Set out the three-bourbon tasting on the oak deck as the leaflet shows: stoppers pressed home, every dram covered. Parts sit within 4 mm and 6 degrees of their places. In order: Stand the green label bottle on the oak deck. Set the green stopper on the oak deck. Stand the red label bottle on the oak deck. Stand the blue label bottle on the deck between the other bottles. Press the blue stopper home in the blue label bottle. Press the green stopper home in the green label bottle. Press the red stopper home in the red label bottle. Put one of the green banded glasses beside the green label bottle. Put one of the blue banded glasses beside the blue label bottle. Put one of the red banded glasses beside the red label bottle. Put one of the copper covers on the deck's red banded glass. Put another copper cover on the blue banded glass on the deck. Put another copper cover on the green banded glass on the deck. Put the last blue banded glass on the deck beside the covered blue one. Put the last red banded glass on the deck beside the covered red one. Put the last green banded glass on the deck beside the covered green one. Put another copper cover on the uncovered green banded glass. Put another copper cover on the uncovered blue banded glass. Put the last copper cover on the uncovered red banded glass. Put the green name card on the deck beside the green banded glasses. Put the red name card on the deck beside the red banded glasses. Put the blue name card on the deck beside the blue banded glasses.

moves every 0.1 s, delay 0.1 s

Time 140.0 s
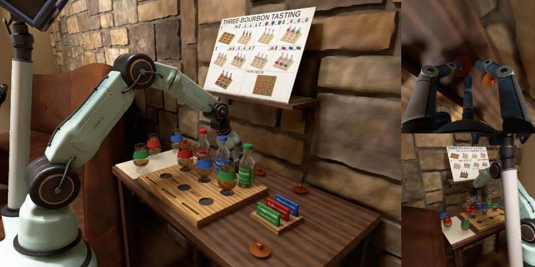C517 R537614516537589526586477454031t500476647i521512647m479512647e453518453

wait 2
R500500500
hold
Rt500508500m507496500
hold
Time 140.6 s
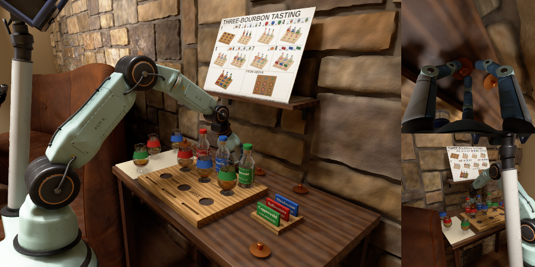C517 R538615516537589526586477454031t500477647i521512647m480512647e454518453

hold
hold
Rt500502500m503498500
Rt500503499m505497499
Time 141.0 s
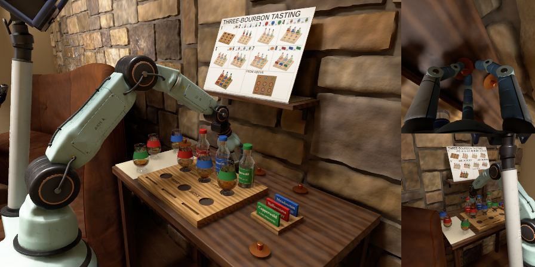C517 R538615516537589526586477454022t500483647i521512647m485509647e454518453

Rt500504499m506496498
Rt500505498m506496497
Rt500505497m506495496
Rm505494495
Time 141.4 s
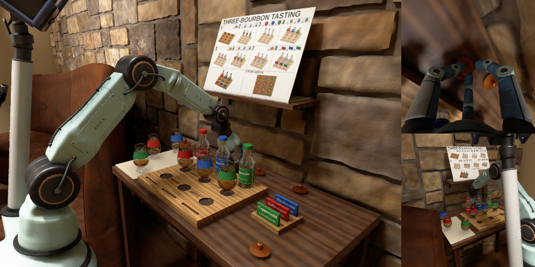C517 R538615516537589526586477454020t500485647i521512647m487509647e454518453

hold
hold
hold
R500494500499499499500
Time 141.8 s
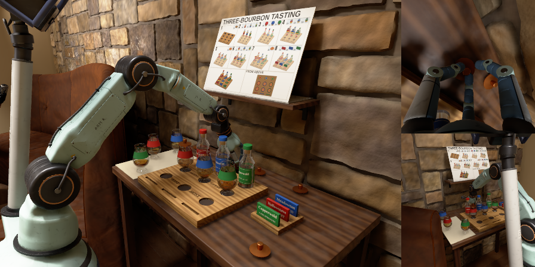C517 R538615516537589526586477454020t500484646i521512647m488509645e454518453

R500487500499498498500
R500480499498494495500
R499475498497490491500
R498473498496489489500
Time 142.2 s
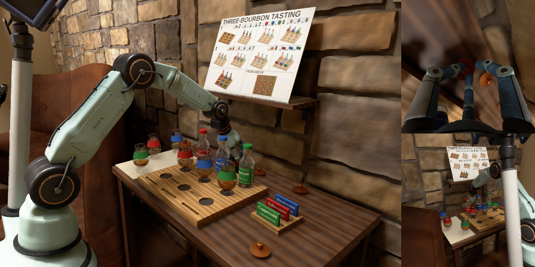C517 R538608516541587527587471461020t500484646i521512647m488509645e450514451

R498472497495488489500
R497472495494488489500
R495471494493488489500
R492468493492489488500
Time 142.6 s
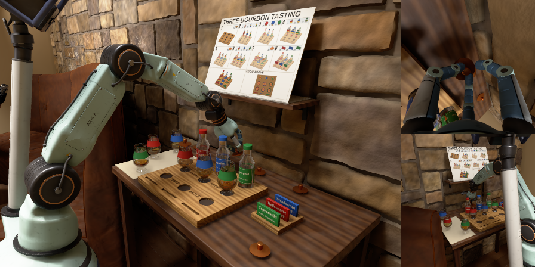C517 R537596514550582528586454480020t500484646i521512647m488509645e443508446

R488466491493490488500
R479465489494491489500
R471464487494494490500
R465467487498498494500
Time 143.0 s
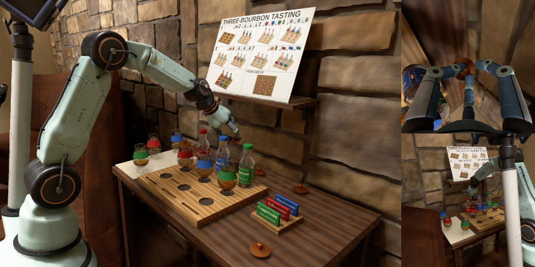C517 R530580510560575528578438498020t500484646i521512647m488509645e430499437

R460470488502502497500
R456473488505506501500
R456477489508509504500
R457480488509511507500
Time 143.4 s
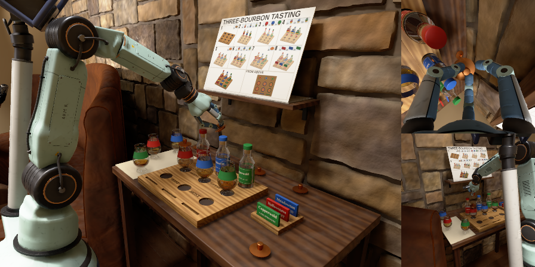C517 R512567505564571529576435491020t500484646i521512647m488509645e415493424

R461482486509512510500
R466484482509512511500
R473487477508511512500
R489495471505509512500
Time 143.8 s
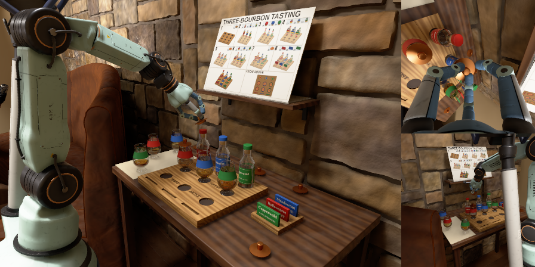C517 R495559497560575528580448470020t500484646i521512647m488509645e406491412

R505504467504508512500
R518516467503508513500
R524526472502507513500
R523535478501505512500
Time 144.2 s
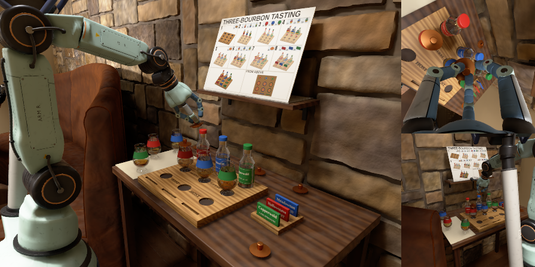C517 R498564483548583527584465457020t500484646i521512647m488509645e403491415

R518537484500503509500
R509529492500501505500
R503520497500500503500
R501509499
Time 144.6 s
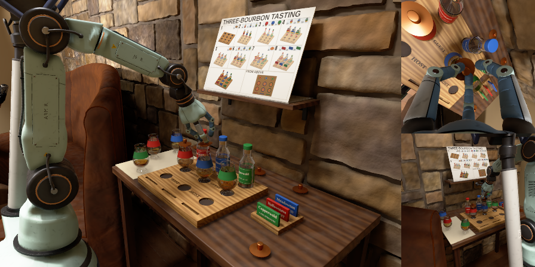C517 R504578477539588526586476454020t500484646i521512647m488509645e410492421

R500503500
hold
hold
R500500500500500501500
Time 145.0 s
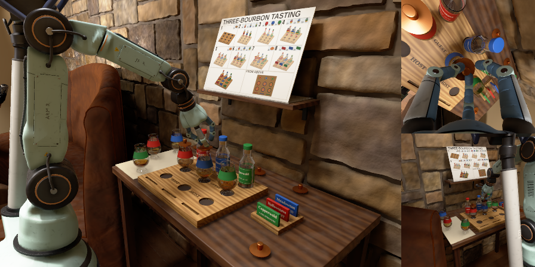C517 R504579477538589526586476454020t500484646i521512647m488509645e410492421

R500500498504500505500
R500500497507500509500
R501502498506500507500
R500504500
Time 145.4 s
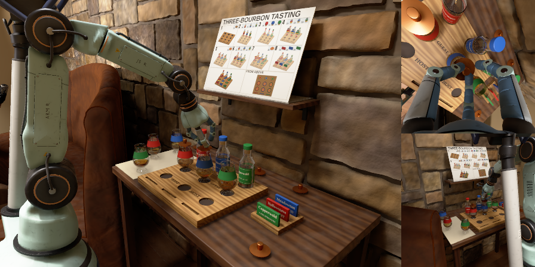C517 R504579477531590532587487453020t500484646i521512647m488509645e412492423

R499505500
R500506500
R500506500
R500506500
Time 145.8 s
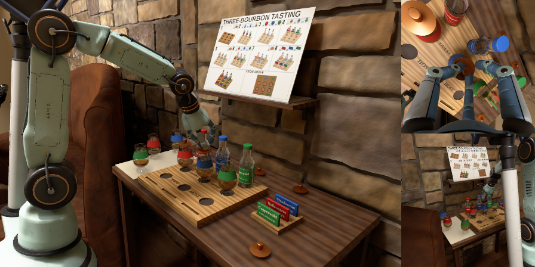C517 R504582477530590533588488453020t500484646i521512647m488509645e413493423

R500505500
R500503500
hold
hold
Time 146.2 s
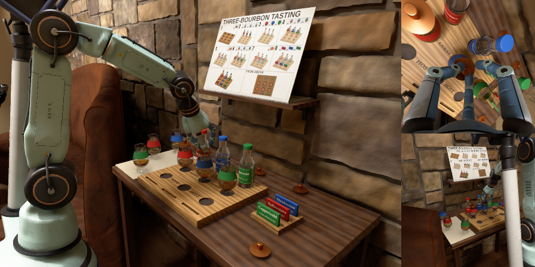C517 R504584477530590533588488453020t500484646i521512647m488509645e413493423

Rt500500501m499499501
Rt500500501
Rt500499500i501501500m499500500
Rt500497499i503502500m498501499
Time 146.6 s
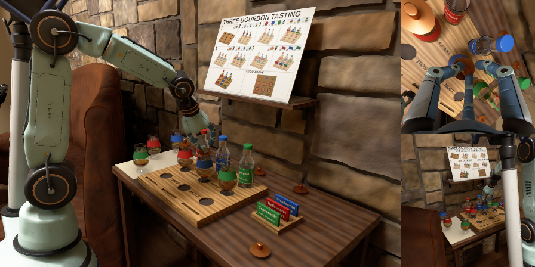C517 R504583477530590533587488453022t500483647i521512647m487510646e413493423

Rt500496499m497502499
R500499500i500499500
R499493499t500496500i498499500m496502500
R499486498499499499500t500497500m496501501
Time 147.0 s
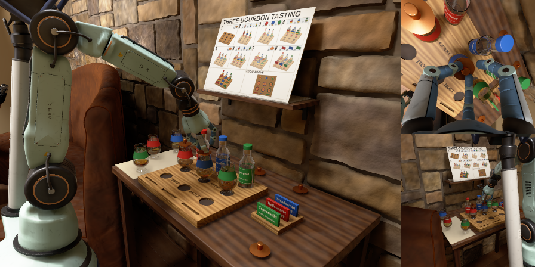C517 R504582477530590533588488453028t500479646i522513647m484511645e413493423

R500481496497496495500m496501501
R502480496494493490500m497500501
R507482496492492488500t500499500
R512484497490492487500
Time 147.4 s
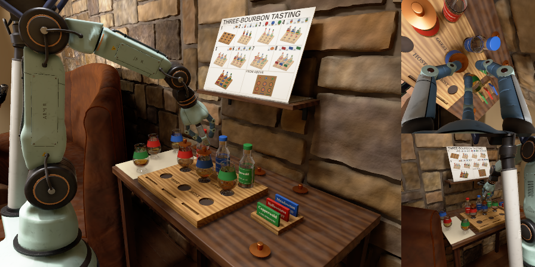C517 R505574475538588528589473463031t500477646i521512647m481512646e408492420

R517488498490492487500m499500500
R519492498489491488500
R520495499489492488500
R522496500489493488500
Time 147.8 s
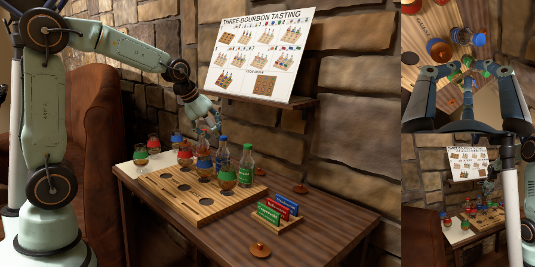C517 R514570474551583520585452480031t500476646i521512647m480512646e409492421

R525498502488494488500
R529501503487494488500
R537504506488496488500
R544508509491498488500
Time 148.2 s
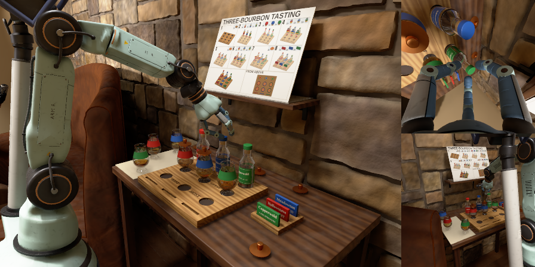C517 R527570475564576510577436497032t500476646i521512647m480512646e418494426

R546514513498502491500
R545518516505505496500
R540522518511507500500
R534526519515508504500
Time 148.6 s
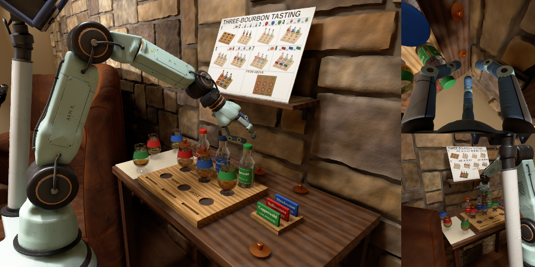C517 R547577482569572509572432490032t500476646i521512647m480512646e434500435

R526527519516507507500
R519528518515505508500
R513527518514503509500
R509527517513502510500
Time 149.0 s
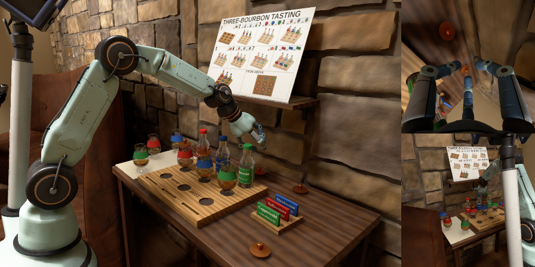C517 R556589490561577520578445471032t500476646i521512647m480512646e447508440

R505528516513500509500
R502527516511499508500
R500526515510498508500
R499526514509497507500
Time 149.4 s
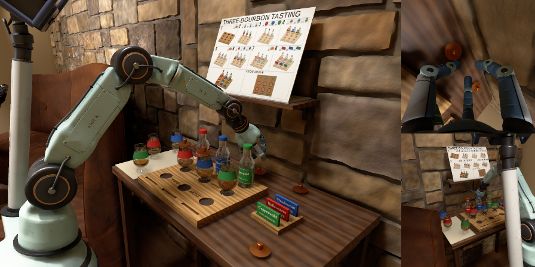C517 R557601498550580533585462463032t500476646i521512647m480512646e455514443

R499521511507497505500
R499514507505498503500
R499506503
R500502501
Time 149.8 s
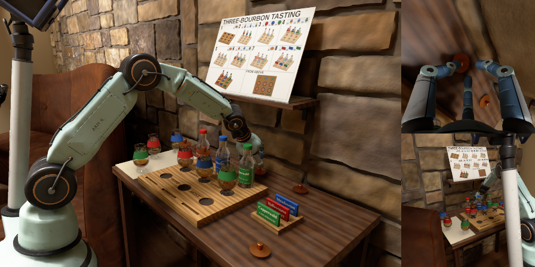C517 R556608501545579541588469463032t500476646i521512647m480512646e458517444

hold
hold
R502504501
R504509503500500501500
R506512505
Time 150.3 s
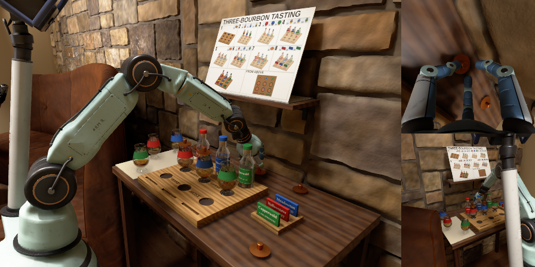C517 R557610502545580541588469463032t500476646i521512647m480512646e460519445

R507513506
R505510505
R503507503
hold
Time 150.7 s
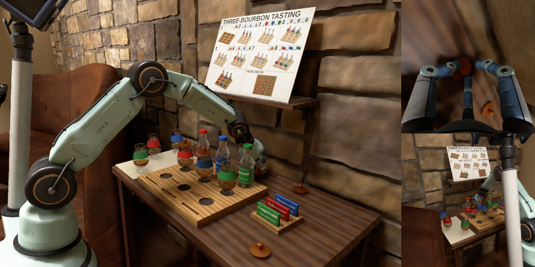C517 R559614504544580541588470463032t500476646i521512647m480512646e463523446

hold
hold
Rt500508500m507496500
hold
Rt500507500
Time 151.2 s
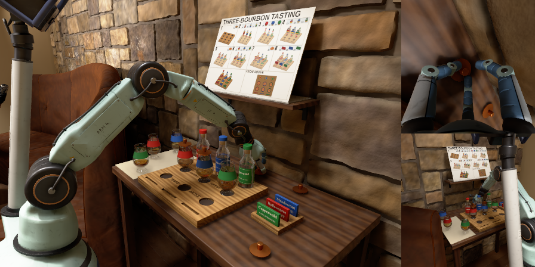C517 R560614504545580541588470463025t500482647i521512647m484509647e463523446

hold
Rt500503500m503498500
Rt500504500m504497499
Rm505496499
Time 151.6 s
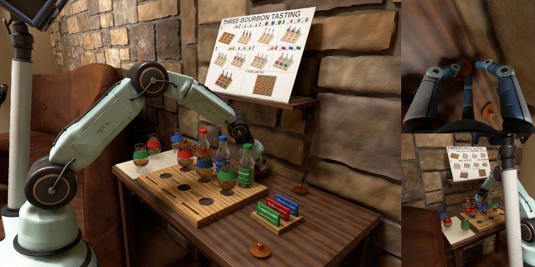C517 R559614504545580541588470463022t500484647i521512647m486509647e463523446

Rt500504499m506495498
Rt500504498m506493497
Rt500504496m506492495
hold
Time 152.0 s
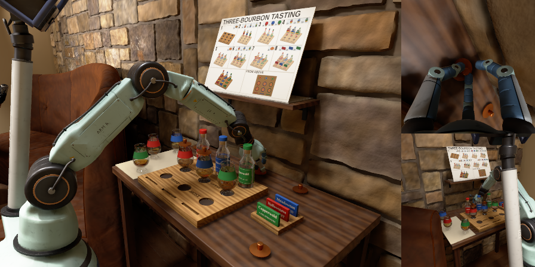C517 R559614504545580541588470463021t500484647i521512647m487509647e463523446

hold
R500494500500499499500
R500487500500497498500
R500481498499493494500
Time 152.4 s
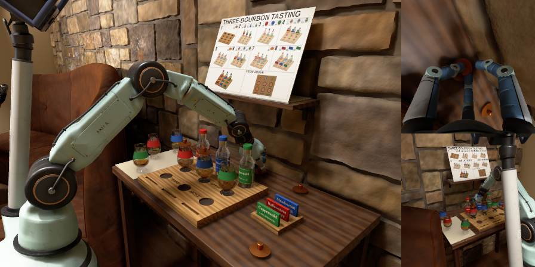C517 R559612504545579542588468465021t500484646i521512647m488508646e462521446

R500477497498490490500
R500475496498488489500
R499474495497486489500
R498472493496486488500
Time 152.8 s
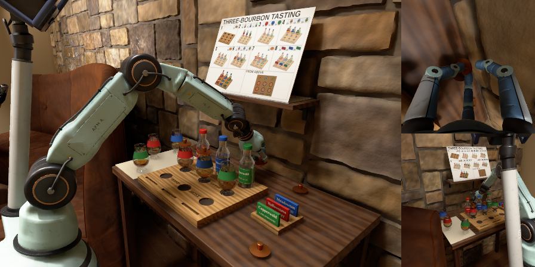C517 R559601503549573547587453482021t500484646i521512647m488508646e458516442

R496472491496487488500
R494467486496488487500
R490463481496489488500
R481462477498493491500
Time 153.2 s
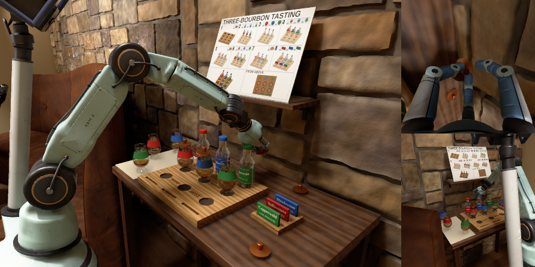C517 R556586497553567552578437501021t500484646i521512647m488508646e449508437

R473467474501499495500
R465473474504504501500
R460480475507509506500
R461488478507512510500
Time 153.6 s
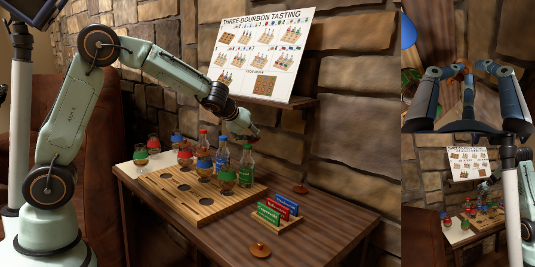C517 R542574485557563553577437493021t500484646i521512647m488508646e431498429

R463494480506512512500
R464499479505512513500
R465502477504513514500
R469505470502512514500
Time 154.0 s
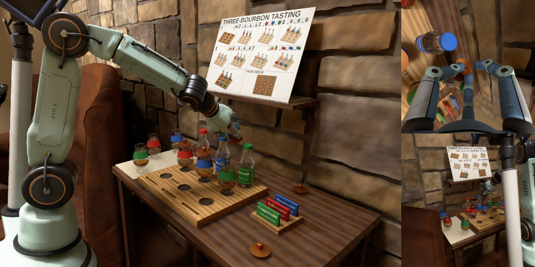C517 R526573476554569548584453473021t500484646i521512647m488508646e416493424

R476508463500510514500
R491510457499508513500
R505511458498505510500
R510511468497503506500
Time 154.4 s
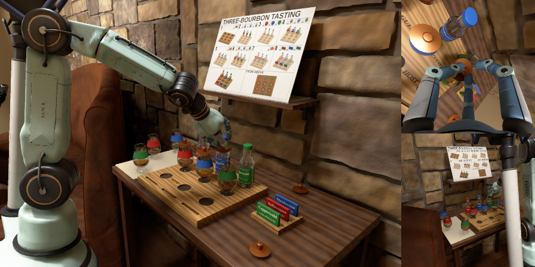C517 R521576458547577543587467463021t500484646i521512647m488508646e412493424

R508509481498501504500
R505505492
hold
R500500500499500500500
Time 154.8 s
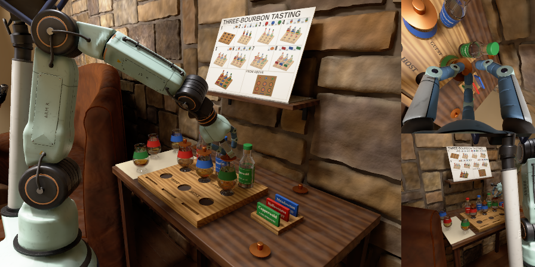C517 R523579453545580541588470463021t500484646i521512647m488508646e416493424

hold
R500500500
hold
R500502499501500503500
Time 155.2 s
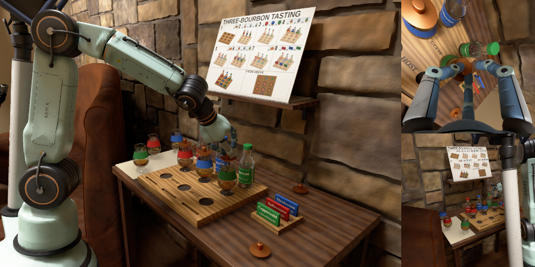C517 R523579453545580541588469464021t500484646i521512647m488508646e416493424

R499503499502500505500
R500504499
R500505500
R500506500
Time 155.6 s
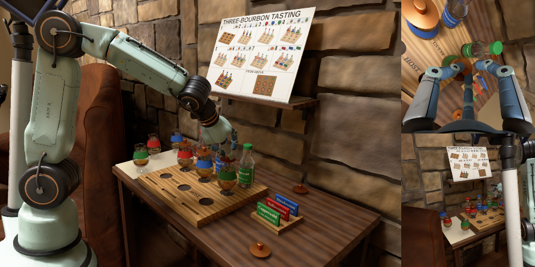C517 R523581453541581542589474463021t500484646i521512647m488508646e418494425

R500506500
R500505500
R500504500
R500503500
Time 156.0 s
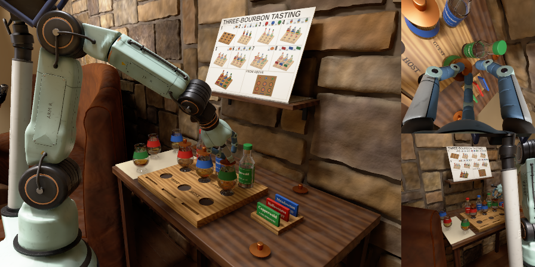C517 R523583453541581542589474463021t500484646i521512647m488508646e419494425

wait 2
Rt500501500m499500500
Rt500500501m499500500
Rt500498500i501501500m499500500
Rt500496500i504502500m497501500
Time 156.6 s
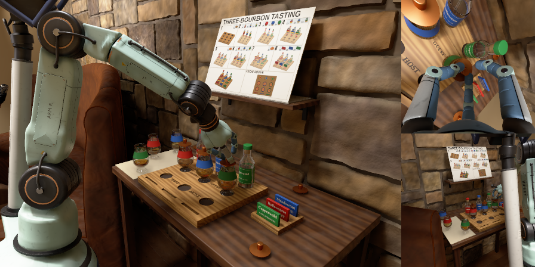C517 R523583453541581542589474463022t500483647i521512647m487509646e419494425

Rt500493499i506504500m492504500
Rt500480500i516509500m479511500
Rt500480500m480511500
Ri508504500
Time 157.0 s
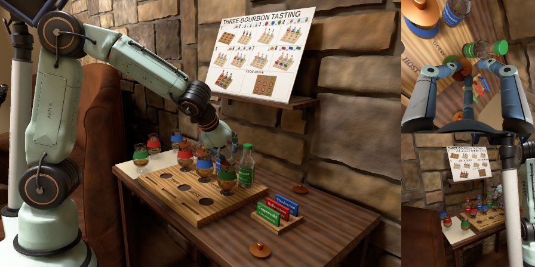C517 R523583453541581542589474463045t500471646i530518647m477515646e419494425

Rt500492501m487505501
Rt500498500m488502501
R500499500m489501501
R498494498501500501500m489500501
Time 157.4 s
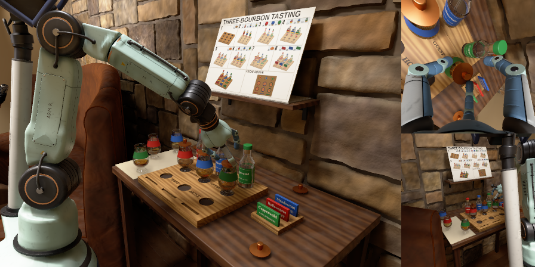C517 R523583453541581542589473463064t500459647i535520647m468522645e419494425

R495486500500500502500m491499501
R491477509499498505500m497499501
R487473520498495509500m504499500
R484478533497494513500m506499500
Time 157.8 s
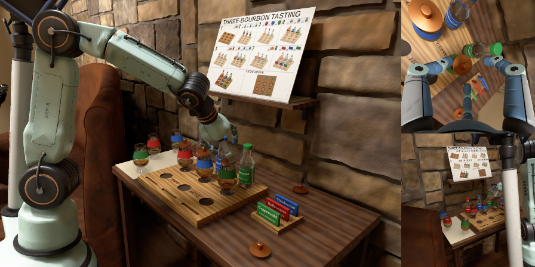C517 R519575455536583542591478465069t500459646i535520647m459521647e416493424

R482484543496494515500
R481490548496494515500
R480494548496495514500
R479497549495496513500
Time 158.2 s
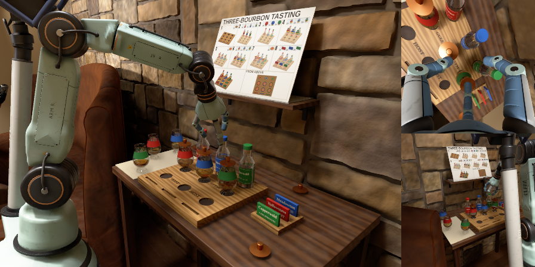C517 R511569474514591538596496474066t500459646i535520647m464521647e422495426

R479499549495497511500
R478501550495498509500
R478503549494499507500
R477504548494501504500
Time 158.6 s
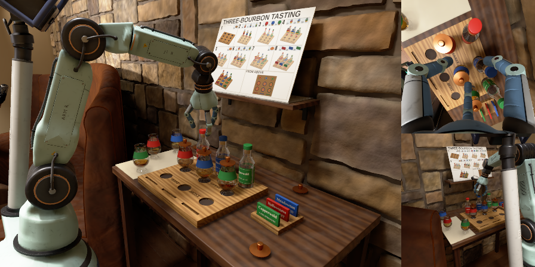C517 R501569495499595530597508477066t500459646i535520647m464520647e429498433

R477504548494502502500
R477505548495503500500
R478507547495504499500
R477509548495504498500
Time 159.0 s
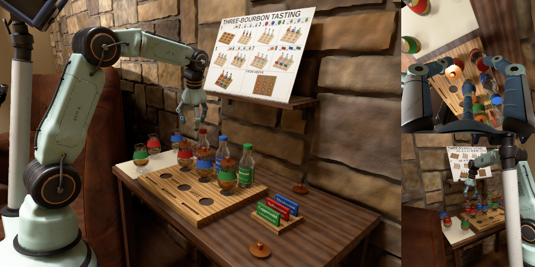C517 R491571516498598521596508472066t500459646i535520647m464520647e433502443

R477510547495503497500
R476511548496503496500
R477512547497503496500
R478513546497502496500
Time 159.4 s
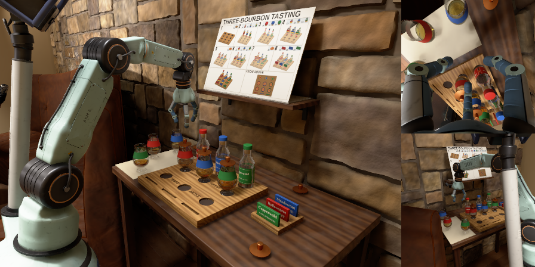C517 R481576537504599513594501467066t500459646i535520647m464520647e434509457

R480515545498502496500
R481518543499502497500
R483518537499501498500
R489515525
